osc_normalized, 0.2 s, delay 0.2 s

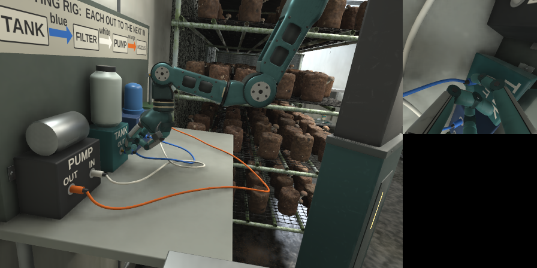R 385 328 57, 43 39 -81, 74 37 56, 22, tips 0 30 106, 10 6 154, -14 8 156. Base. Camera -246 669 333, 69 -67 -28, -68 -73 9

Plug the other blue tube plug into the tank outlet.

[0.000, 0.000, 0.000, 0.000, 0.000, 0.000, 0.90, 0.000, 0.000, 0.000, 0.000, 0.000, 0.000, 0.000, 0.000, 0.000, 0.000, 0.000, 0.000]
